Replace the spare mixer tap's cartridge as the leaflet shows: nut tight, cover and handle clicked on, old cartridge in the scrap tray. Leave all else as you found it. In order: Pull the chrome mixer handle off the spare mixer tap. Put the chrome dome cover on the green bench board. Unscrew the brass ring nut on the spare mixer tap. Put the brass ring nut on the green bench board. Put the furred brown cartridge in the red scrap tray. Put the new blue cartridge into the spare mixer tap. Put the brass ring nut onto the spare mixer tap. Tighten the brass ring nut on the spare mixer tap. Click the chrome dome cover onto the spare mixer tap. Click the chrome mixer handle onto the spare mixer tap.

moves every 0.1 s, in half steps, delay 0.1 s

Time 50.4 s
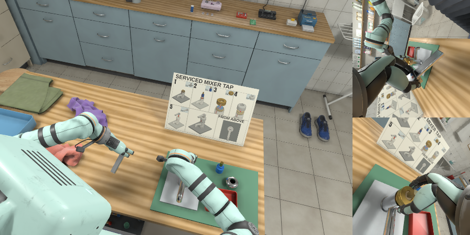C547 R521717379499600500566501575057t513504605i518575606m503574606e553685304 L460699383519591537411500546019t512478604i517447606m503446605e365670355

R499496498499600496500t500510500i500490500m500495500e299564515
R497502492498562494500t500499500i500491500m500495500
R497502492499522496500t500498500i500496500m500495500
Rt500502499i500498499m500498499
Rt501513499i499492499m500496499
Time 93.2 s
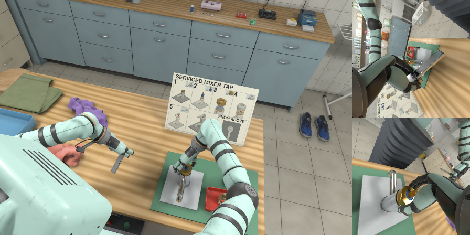C547 R520717379499600500419499441057t512504605i518574606m504574605e552664325 L460699383519591537411500546021t513480605i518447606m503446605e365670355

R499494498500438497500t500505500i500498500m500499500
R499494498499478498500t501510499i500496500m500499500
Rt501518497i499491499m500497499
Rt501520497i499489499m500495499
R498496497502508499500t501522496i499487498m500492499
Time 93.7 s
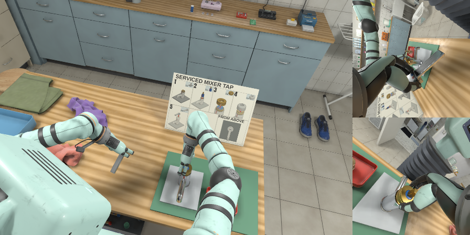C547 R521717379500600499456499410044t513511605i518568606m504568605e543660332 L460699383519591537411500546021t513480605i518447606m503446605e365670355

R498496497502544499500i500486498m500491499
R498496497500584500500
R498496497501604502500
R498496497501608502500t501522495m500494498
R498496497501606502500
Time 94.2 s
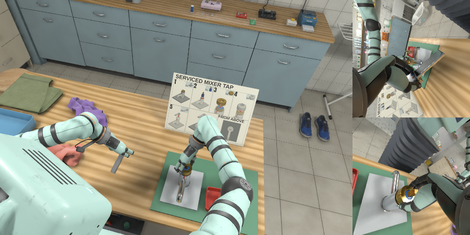C547 R520717379501600500416500445042t513512605i519567606m503565605e553664324 L460699383519591537411500546021t513480605i518447606m503446605e365670355

R496496498501606502500
R496496498501608502500
R496496498501608502500
R496496498501608502500e531510441
R496496498500606500500
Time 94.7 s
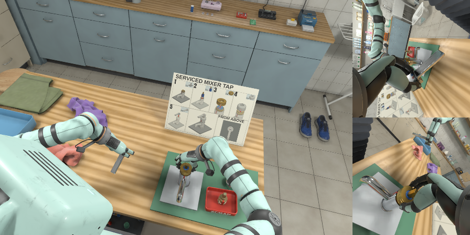C547 R521717379501600499410501543042t512512604i519566606m503566605e568669304 L460699383519591537411500546021t513480605i518447606m503446605e365670355

R494496499502606499500e502522469
R496496501503606500500
R496496501503608500500t505522496i498488498
R496496501502608499500
R497496502502608499500
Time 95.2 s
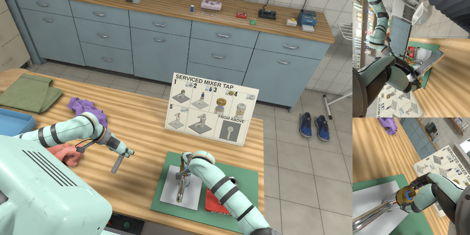C547 R520717379499600499488501599042t511512604i518566606m503566605e567676296 L460699383519591537411500546021t513480605i518447606m503446605e365670355

R497496502500608497500
R497496502500608497500
R497496502500608497500
R500494503500608497500
R498494501499600496500t504518497i500491498m501496499
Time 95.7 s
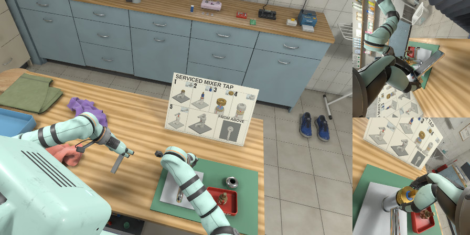C547 R521717379498600500579501561042t511511604i517566605m502566605e541694304 L460699383519591537411500546021t513480605i518447606m503446605e365670355

R496496498498562497500t502506500i500498500m500499500
R496496498498524497500t501500500i500501500m500501500
Rt501498500i500501500e478502504
R500496497500494497500t501497500i500501500m500501500
R499496498502456499500t501497500i500502500e558502485
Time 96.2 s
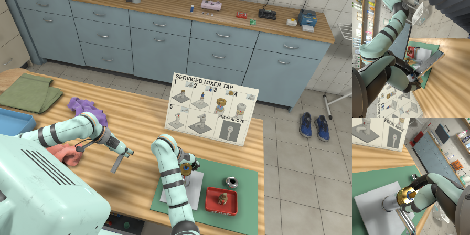C547 R520717380499600500599501517045t511510605i518568606m502568605e516698308 L460699383519591537411500546021t513480605i518447606m503446605e365670355

R498496501502416499500t501494500i500505500m500505500
R500498497500396500500i500505500m501507500
R503500493498392501500m501505500
R501498494498390501500t501499500m501502500
R499496496498390501500
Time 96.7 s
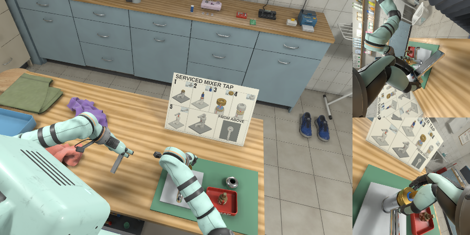C547 R520717380501600500562499578057t512504605i518573606m503574605e546692301 L460699383520591537411500546021t513480605i518447606m503446605e365670355

R499496496498392504500
R500494497498392504500
R500494497500392503500
R502496499500392503500
R503496500500392503500
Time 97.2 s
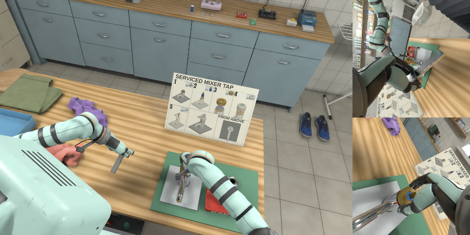C547 R520717379501600499465501593058t513504605i518574606m503575605e569674297 L460699383519591537411500546021t513480605i518447606m503446605e365670355

R503494500501392504500
R502494499500392503500e471494553
R499494498500392503500
R496496498500392503500 Lt503478493m501505498
R497496500500392500500
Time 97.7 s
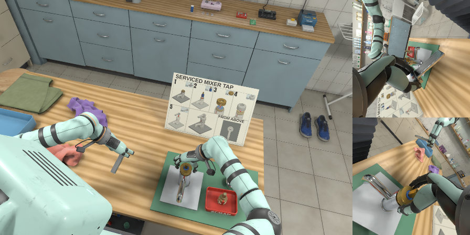C547 R521717379500600500402500519058t513504605i518574606m503575605e565668309 L460699383519591537411500546021t513480605i518447606m503446605e365670355

R499494498500392500500
R499494498499390498500t500503500i500498500m500497500
R499494498500390497500t500509500i500493500m500492500
R499494498500400497500t500502500i500499500m500499500
R499496498499438498500t500508500i500495500m500498500
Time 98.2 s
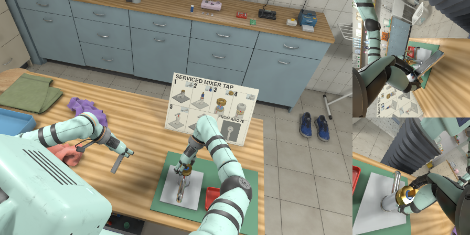C547 R520717379499600500433500425052t513507605i518572606m503572605e548662329 L460699383519591537411500546021t513480604i518447606m504446605e365670355

R499496498499476498500t500503500m500496500
Rt500504500i500496500
R502496496t500498500i500500499m500495500
R502496496500508500500t500504500i500497500m500499500
R500496497500546500500t501513498i500492499m500498499
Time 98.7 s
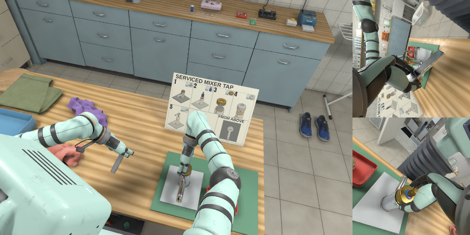C547 R520717379500600500457500410045t513510605i518569605m503567605e542660333 L460699383519591537411500546021t513480604i518447606m504446605e365670355

R499498496500586500500t502521497i500487499m501495499
R499498496501604502500t502521496i499487498
R501498494501606502500t504523496i499486498m500494499
R499498496501606502500i499487498
R498498497501608502500
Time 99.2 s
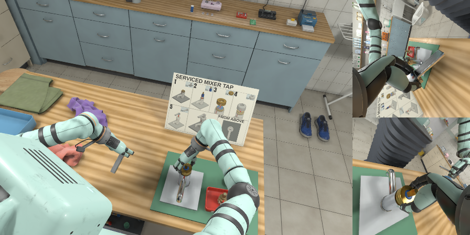C547 R520717379501600500407500463042t510511604i518566605m504565605e556665321 L460699383519591537411500546021t513480604i518447606m504446605e365670355

R498498497500608500500t506523496
R498498497501608502500
R496498495501608502500
R495498496501608502500
R493498497503606500500e504522468
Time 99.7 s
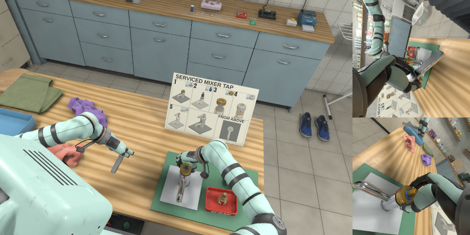C547 R521717379501600499420502560041t511512605i518566605m503565605e570668302 L460699383519591537411500546021t513480604i518447606m504446605e365670355

R492498496503606500500
R493498497503608500500
R493498500503608500500t507523495
R493498500502608499500
R493496500500608500500
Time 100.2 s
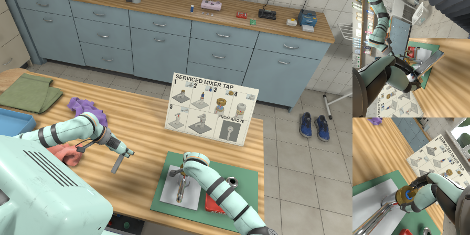C547 R521718379500600499508501600042t510511605i518566605m503565605e565678298 L460699383519591537411500546021t513480604i518447606m504446605e365670355

R494496502502608499500
R494496505500608497500
R494496505500608497500t507523496
R495496504500600497500t506518497i499491498m500496499
R496498501500564497500t502506500i500497500m500499500e378518516
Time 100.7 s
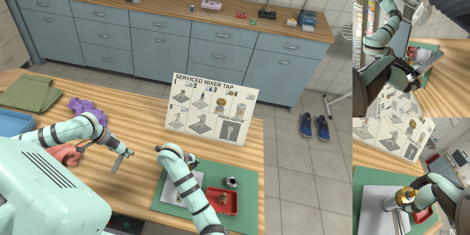C547 R521717379499600500590501544042t511511604i518566605m503565605e533696306 L460698383519591537411500546021t513480604i518447606m504446605e365670355

R496498501499524496500t500499500i500501500m501500500
R497498500499506498500t500498500i501501500m501500500
R499498498500496500500t500497500i500501500m500500499e496500498
R499496498502456499500t501497500i500502500m500501500e561498486
R499494498502414499500t501495500i500505500m500505500
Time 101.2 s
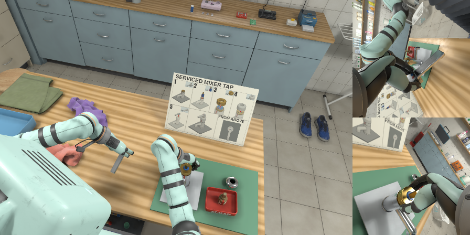C547 R520718380499600500598501518047t510509604i518568605m503568605e517699307 L460699383519591537411500546021t513480604i518447606m504446605e365670355

R499498496500396500500t501495500i500506500m501507500
R501498494498392501500t501497500i500504500m501505500e661434477
R501498494498392501500t501499500
R500498497498392504500
R500496497498392504500
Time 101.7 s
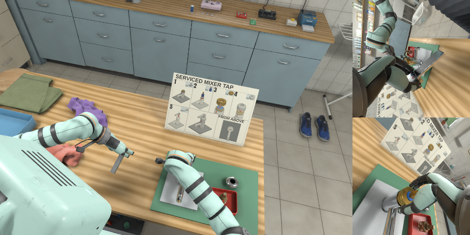C547 R520718380502600500544499590057t512504605i517574605m503574605e555687301 L460699383519591537411500546021t513480604i518447606m504446605e365670355

R499494496500390503500
R499494496500392503500
R502494499501394504500
R503494500501392504500e507464527
R503494500500392503500
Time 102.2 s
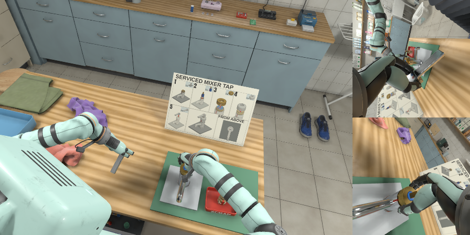C547 R520718379501600499446501584057t512504605i517574605m504574605e571670298 L460699383519591537411500546021t513480604i518447606m504446605e365670355

R500494500500392503500
R497494500500392503500
R497494500498392501500
R499494498500392500500
R498494497500392500500
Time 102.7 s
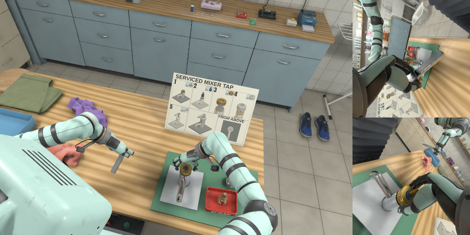C547 R520718379500600500400500498057t512504605i517574605m504574605e563666313 L460699383519591537411500546021t513480604i518447606m504446605e365670355

R498496497499392498500t500503500i500498500m500497500
R499496498499392498500t500508500i500492500m500492500
R499494498499400498500t501502500i500499500m500499500
R497494500499436498500t501508500i500495500m500498500
Rt500503500m500496500
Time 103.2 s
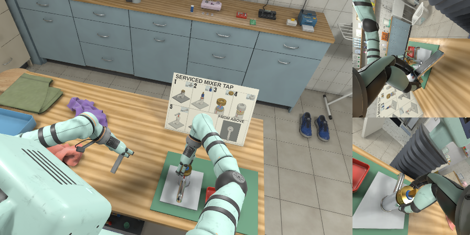C547 R520718379499600500448500415048t512509605i517569606m504569605e545660331 L460699383519591537411500546021t513480604i518447606m504446605e365670355

R500496497t500504500i500496500
Rt500498500i501500500m500495500
Rt500505500i500497500m500499500
Rt501513498i500491499m500498499
R500496497500524500500t502522496i500486498m500495498
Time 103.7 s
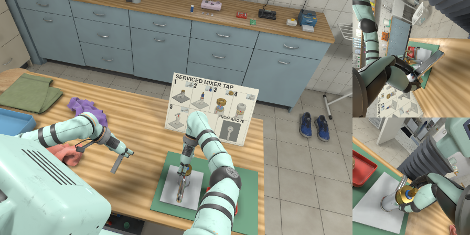C547 R520718379500600500456500410045t513510605i518569606m503566605e542659333 L460699383519591537411500546021t513480604i518447606m504446605e365670355

R499496496500566500500
R499498496502596499500t502522496i499485498m500493499
R499496496503606500500
R499496496501608502500
R499498496501608502500t504522496
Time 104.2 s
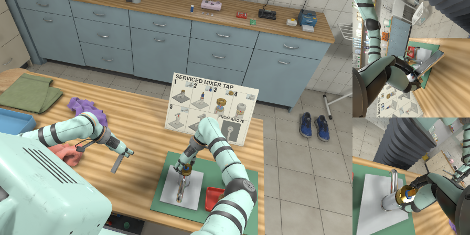C547 R520718379501600500411501454042t512512605i518566605m503565605e555663323 L460699383519591537411500546021t513480604i518447606m504446605e365670355

R498498497501608502500
R498496497501608502500
R496498498501608502500
R496498498501608502500
R495498496503606500500e516514461
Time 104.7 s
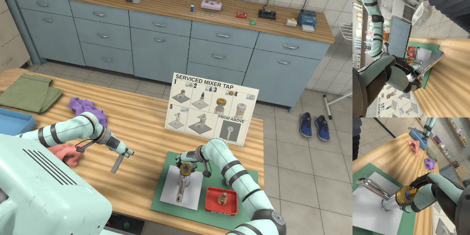C547 R521718379501600499414502552042t512511605i518566606m503565605e570666303 L460699383519591537411500546021t513480604i518447606m504446605e365670355

R495498496503606500500
R493498497501608502500
R494496499501608502500t506523495
R494496499502608499500 Lt504478493
R493498500500608497500
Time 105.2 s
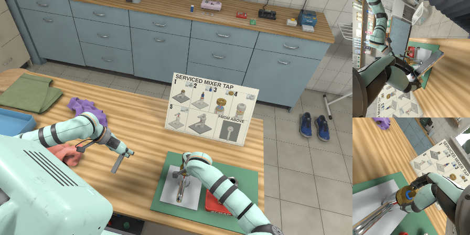C547 R521718379499600499499501600042t511511605i518566606m503565605e568675298 L460699383519591537411500546021t513480604i518447606m504446605e365670355

R494496502502608499500e401572534
R494496502502608499500
R495496504500608497500t507522496
R496494505500608497500e313562524
R497496502500584497500t504512499i500494499m501498500
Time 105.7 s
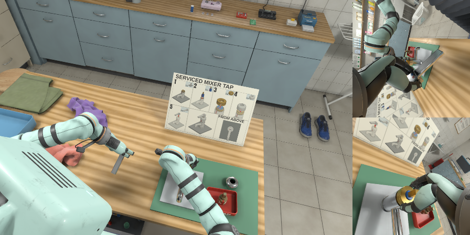C547 R521718379498600500585501553042t511511604i517566606m503565605e540694306 L460699383519591537411500546021t514480604i518447606m504446605e365670355

R494498499498540497500t500501500i500501500m500501500e408510510
R494498499499512496500t500499500i500501500m500501500
R498498497500504497500t501498500i500501500m500501500
R499496498502478499500t501498500i500501500m500501500
R498496501501434502500t500497500i500502500m500502500
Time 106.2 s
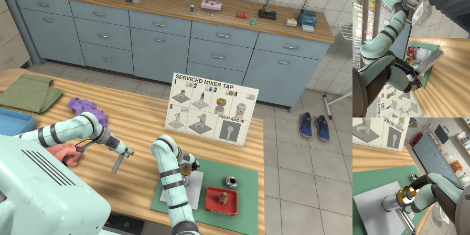C547 R520718380500600500599500517046t511510605i517569606m503567606e517699308 L460699383519591537411500546021t515480604i518447606m504446605e365670355

R499496498500404500500t501494500i500506500m500507500
R501498494500392500500t501495500i500505500 Lt501478493
R501498494498390501500m501504500
R501496494498392504500t501499500
R500496497498392504500t501500500
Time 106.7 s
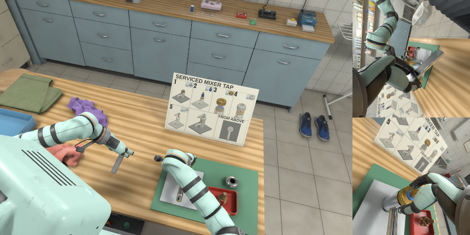C547 R520718380501600500553499585058t512504605i517574606m503574606e552689301 L460699383519591537411500546021t514480604i518447606m504446605e365670355

R499496498500392503500
R499494498500392503500
R500494497500392503500
R502492499501392504500
R503492500501392504500e497474534
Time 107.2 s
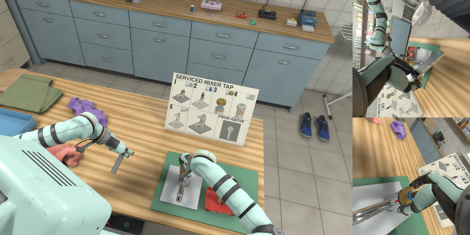C547 R520718379502600499455502589058t513504605i517574606m504575606e570671298 L460699383519591537411500546021t513480604i518447606m504446605e365670355

R501494502501392504500e477492546
R498494501500392503500
R498492501501392502500
R497494500501392502500
R497494500500392500500
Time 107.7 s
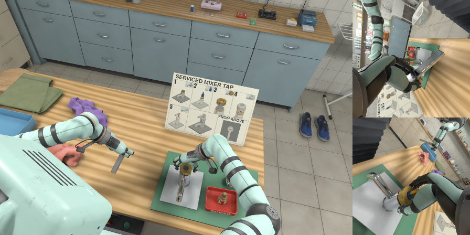C547 R521718379500600500400500508058t513504605i517574606m504575606e565666311 L460699383519591537411500546021t513480604i518447606m504446605e365670355

R497494500499392498500
R497496500499392498500t500505500i500496500m500494500
R497496500499392498500t500511500i500491500m500489500
R499494498499416498500i500490500m500493500
R499494498500458497500t500499500i500497500m500494500
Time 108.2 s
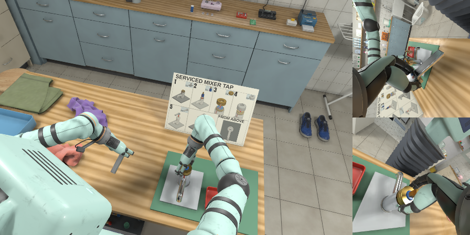C547 R520718379499600500441500419050t513508605i517571606m504570606e546661330 L460699383519591537411500546021t513480604i518447606m504446605e365670355

Rt499500500m500499500
Rt499508499i500495499m500496499
R500496497500500500500t500518497i500490498m500495498
R499496498500524500500t502524495i500486497m500493497
R499496498500568500500i500486498m500493498
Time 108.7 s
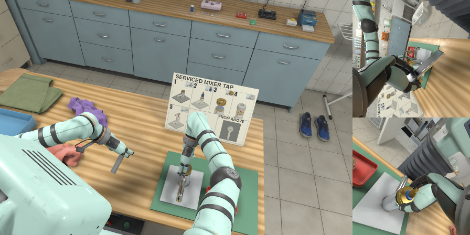C547 R520718379500600500456500410043t513510605i517566605m503565605e542660333 L460699383519591537411500546021t513480604i518447606m504446605e365670355

R498496497500598500500t502525495i499484497m500491498
R499496496501606502500t501524495
R499496496501608502500
R498496497501608502500
R496496498501608502500
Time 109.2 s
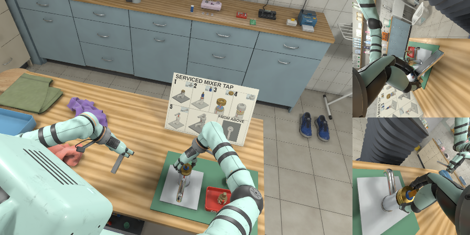C547 R520718379501600500404501474042t512511604i518566605m503565605e559665319 L460699383519591537411500546021t513480604i518447606m504446605e365670355

R499496498501608502500
R499496498501608502500
R498496497501608502500t504525495m501491498
R498498497503606500500
R496498498502606499500e494530477
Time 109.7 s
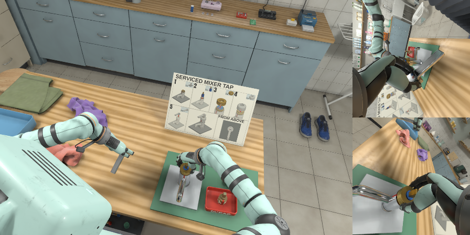C547 R520718379501600499428501569042t511511604i518566605m503565605e571667301 L460699383519591537411500546021t513480604i518447606m504446605e365670355

R496496498501584502500
R496496498503542500500
hold
Rt506525495
hold
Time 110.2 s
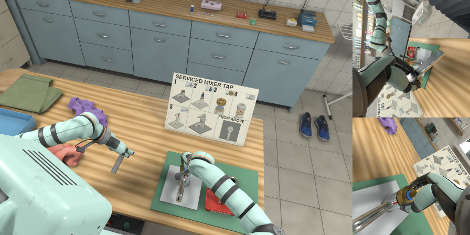C547 R520718380500600500478500598042t511511604i518566605m503565605e570672297 L460699383519591537411500546021t513480604i518447606m504446605e365670355

R496496498500508500500
R496494498500522500500
R496494498500532500500
R496496498502536499500
R496496498502536499500
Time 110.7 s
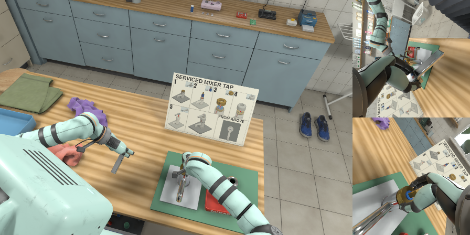C547 R521718380499600500493500600042t513511605i518566605m503565605e568674298 L460699383519591537411500546021t513480604i518447606m504446605e365670355

R496496498500536500500
R494496499500536500500
R494496499499534498500
R496494498500530497500
R494494499502520499500
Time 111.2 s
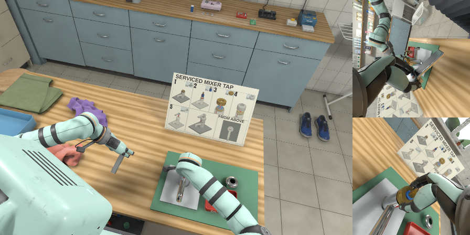C547 R521718380499600500526500597042t513511605i518566605m503565605e562680300 L460699383519591537411500546021t513480604i518447606m504446605e365670355

R494496499500514500500
R496496498500512500500
R496494498499512498500
R494494499499512498500
R494496499502518499500
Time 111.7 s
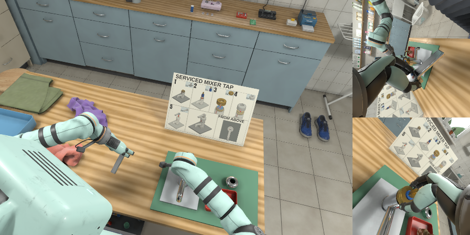C547 R521718380499600500540500591042t513511605i518566605m503565605e559683301 L460699383519591537411500546021t513480604i518447606m504446605e365670355

R496496498502526499500e478514514
R496496498499528498500
R494496499499520498500
R494494499500514500500
R496494498500512500500
